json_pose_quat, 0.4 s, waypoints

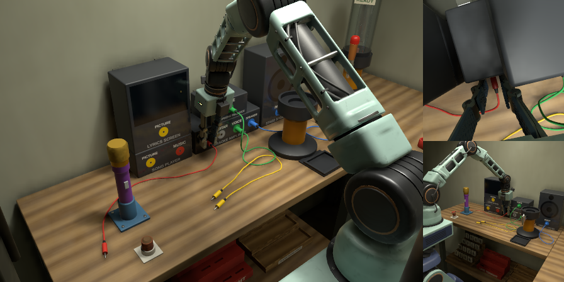R 652 -119 56, 20 0 -98, 0 -100 0, 26. Base. Camera -145 456 671, 68 -50 -53, -60 -80 -1
{"arm": {"position": [0.652, -0.119, 0.056], "rotation": [0.000, 0.995, 0.000, 0.101], "gripper": 0.026}, "base": [0.000, 0.000, 0.000]}

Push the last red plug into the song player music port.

{"arm": {"position": [0.646, -0.117, 0.078], "rotation": [0.000, 0.995, 0.009, 0.101], "gripper": 0.029}}
